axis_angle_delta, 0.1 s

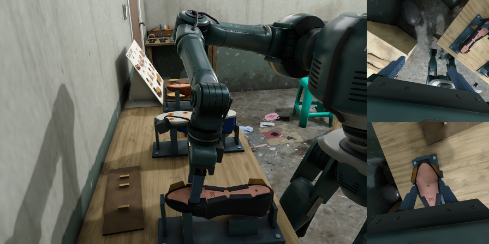R 480 -48 138, 16 -7 -98, -40 -91 0, 55. L 324 262 404, 0 0 -100, 0 -100 0, 110. Base. Camera 712 411 541, -38 -82 -43, -90 44 -5

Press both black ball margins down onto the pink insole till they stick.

right position: 0.0 0.0 -0.4; rotation: 0.21 0.89 -0.41 0.1; gripper: 4.6
left position: 0.0 0.0 0.0
base: 0.0 0.0 0.0
